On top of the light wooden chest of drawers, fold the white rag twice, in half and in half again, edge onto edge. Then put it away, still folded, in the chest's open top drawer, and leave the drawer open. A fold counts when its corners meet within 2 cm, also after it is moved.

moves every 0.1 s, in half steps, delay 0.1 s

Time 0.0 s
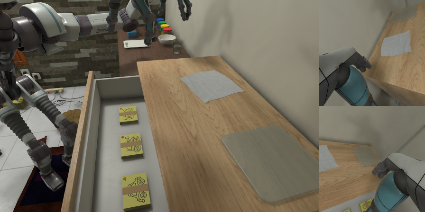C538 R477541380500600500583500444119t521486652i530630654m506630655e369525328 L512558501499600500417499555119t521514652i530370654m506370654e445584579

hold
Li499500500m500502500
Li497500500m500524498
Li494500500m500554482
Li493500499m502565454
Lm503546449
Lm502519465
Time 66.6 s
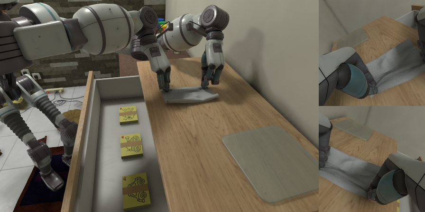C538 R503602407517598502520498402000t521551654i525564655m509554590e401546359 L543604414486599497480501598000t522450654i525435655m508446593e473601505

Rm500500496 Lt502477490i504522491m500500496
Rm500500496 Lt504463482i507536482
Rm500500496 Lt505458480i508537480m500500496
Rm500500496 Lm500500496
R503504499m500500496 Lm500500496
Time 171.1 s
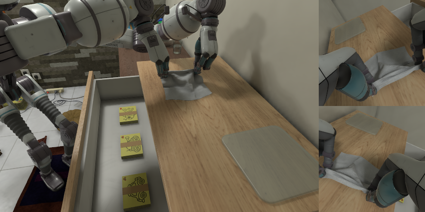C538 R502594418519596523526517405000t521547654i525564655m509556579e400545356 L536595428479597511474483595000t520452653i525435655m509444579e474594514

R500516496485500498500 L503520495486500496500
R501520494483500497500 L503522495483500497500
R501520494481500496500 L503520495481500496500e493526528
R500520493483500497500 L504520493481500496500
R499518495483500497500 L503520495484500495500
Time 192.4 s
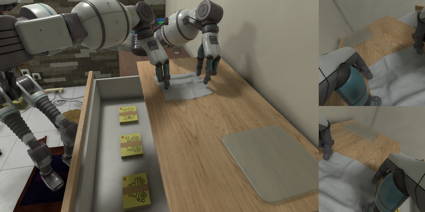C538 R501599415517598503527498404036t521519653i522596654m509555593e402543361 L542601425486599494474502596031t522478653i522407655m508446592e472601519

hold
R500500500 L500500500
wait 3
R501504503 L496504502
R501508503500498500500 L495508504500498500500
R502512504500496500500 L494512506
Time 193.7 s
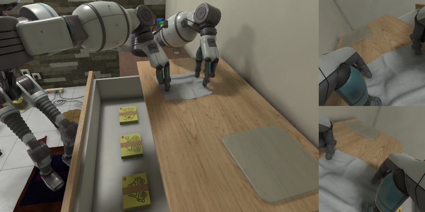C538 R502602415517598504529498404035t522520653i522596654m509555593e402544361 L541603426487599494473502596034t521479653i522404654m508446593e471603520

hold
Lt501502500
Rt499501500i500499500 L501506498t501499500i500501500
Rt500505500i501495500m500500499 Lt501496500i500504500
R502504497t501516498i502485498m500500496 L502506497t501485498i501514498m500500497
R503504495t502529494i504473494 L503506495t502472495i503526495m500501496
R504504493t503537489i506466490m500500496 L502506492t502469492i504529493m500500496
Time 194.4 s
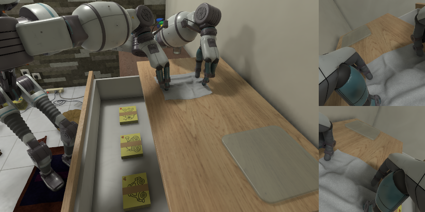C538 R502602415517598504529498404011t523536651i524580652m509555590e402544360 L542604426486599494473502596013t522465651i523419652m508446590e471603520

R501502494t502525492i504477493m500500496 L502502492t499508502i499492502m500500503
R500498496t500508498i500493499m500500496 L501498494t499512504i498489504m500499503
R500498496t499503500i499498501m500500496 L500498496t499506503i499495503m500500499
R501500494t499500501i499501501 L500504496498498499500t500494499i501508499m500500496
R504502493t499496502i499504502m500500501 L503504495t500505501i500497501m500500502
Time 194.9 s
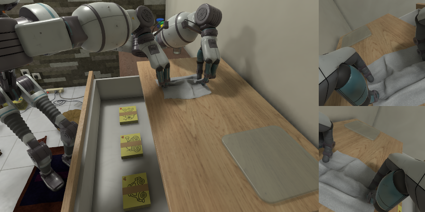C538 R502602413517598503529498404000t523548649i525569651m509555584e401544360 L542604424487599493472503596007t522461652i524422654m509446589e471603519

R504500493t499491503i499509503m500499504 L503504495t499506502i499496501m500500503
R501500494498500499500t499488503i498511503m500500507 L501504494t499507502
R501500494t499493502i499507502m500500507 L502504497t499503501m500500501
R503502495t500501501i500502501m500500504 L502506497t500501500
R503502495t500507499i500496499m500500499 L503506495497500501500t501490498i502510498m500500498
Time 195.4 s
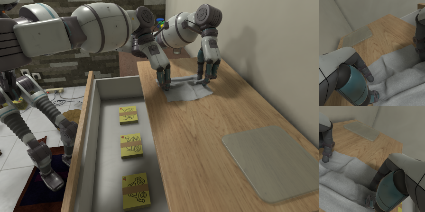C538 R503602412518598503529497404009t521537653i524580654m509554592e401544359 L542604423487599493472503596012t522465653i523418655m509446592e471603518

R503504495t501513497i501490497m500499496 L503506495t500499500i500500501m500499501
R504502493497500501500t501514496i502487496 L504506493t500498501i500501501
Rm500500496 L501504494498500499500t500498500i500503500m500500501
R501500498t500504499i500496499m500500496 Lt501483495i503519494m500500497
R501502498m500500496 L501506498t502471489i505529488m500501496
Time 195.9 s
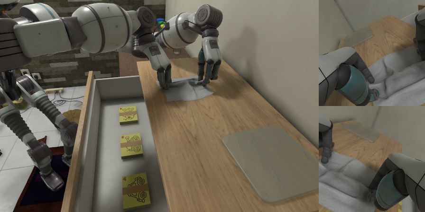C538 R503602411517598502529496404000t522549650i525570652m509554587e401544359 L543604422487599492472504596004t522459652i524424654m509446593e472603517

Rt500502500i500498500m500500496 Lt501480493i503519493m500500496
Rt500501500i500499500m500500496 Lt501487496i502512496m500500496
Rm500500496 Lt501489497i502510497m500500496
Rt500499501i500501501m500501497 Lt500493498i501507498m500500496
Rt499497501i499503501 Lt500496499i501504499m500500496
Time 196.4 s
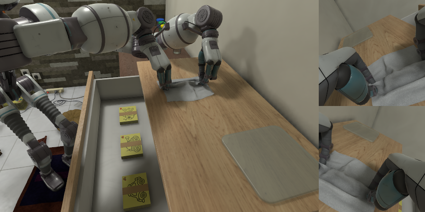C538 R503603411517598502529496404000t522549651i525571653m509554580e401544359 L543604421487599492472505596000t523452651i525431653m509446585e471604517

Rt499496501i499504501m500501501 Lt499499500i500502500m500500496
R502500501i500502501m500500503 Lt499500500i500500501m500500496
Rt500498501m500500504 Lt499502501i499499501m500499498
R501502503 Lm500499501
Ri500501500m500500503 Li500499500m500500503
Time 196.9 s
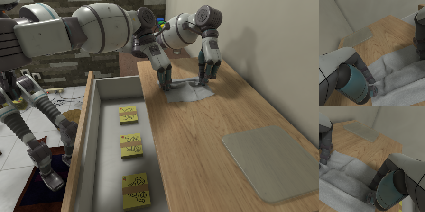C538 R503602411517598502529496404000t522546652i524574654m509555584e401544359 L543604421487599492472505596000t522452651i524430654m509445581e471603517

R500502500 Li500499500m500501504
Rt500498500m500500502 Lt500503501i500498500m500501503
R502502497497500498500t499496501i499502501m500500503 L502502497496500500500t499506501i499496500m500501504
R502500497494500499500t499493501i499503501m499501504 L503500495494502499500t499507502i499496501m500502505
R503500495494500499500t500489501i499506500m499501504 L503500495494502499500t499510502i499492501m500502505
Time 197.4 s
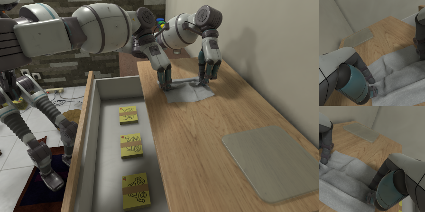C538 R503602410518598500529495405001t522544652i524576655m509554587e401544359 L543604421488599490472507596000t522455652i524427654m509446586e471604517

R504502493t500493501i500502500m500500503 L503502495t499506501i499496500m500500503
R502502492t500491501i499504500m500500502 L501504494t499509501i499495500m500499502
R502502492i500502500m500500502 L502504492502500501500t500505500i500499500m500499502
R504504493502498501500t500491500i499505500m500500502 L503504490t500508500i500497500m500499502
R504504493t499489500i499506500 L502504492502500501500t500511500i499494500
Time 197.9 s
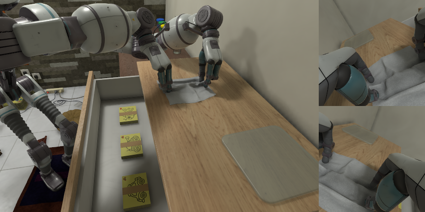C538 R504602408518598499530493405014t521534653i523582655m508555592e401544359 L543603419488599489473508596011t521464653i523420655m509447592e472604515

R503504495t500489500m500499501 L501504494t500513500i499492500
R502504497502500501500t500491500 L502506497503500499500t500512500
R501504498504500500500 L503506499506500501500t500510500
R503506499506500501500 L503508499508500502500
R503506499508500502500t500501500i501497499 L502508497508500502500t500504501
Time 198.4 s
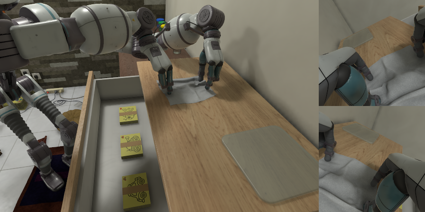C538 R504602407518598502530497405025t521525653i522587655m509554593e400545357 L544604418487599493473503596027t521476652i522412655m509446592e472602513

R503506499506500501500t500509499i501492498m500500497 Lt500502501
Rt501516498i502486497m500499496 L500506500t500500501
Rt502523495i503481495m500499496 Lt500499501
Rt501516497i502487497m500500496 L502506501500498500500t501498501
Rt500504500i500498500m500500496
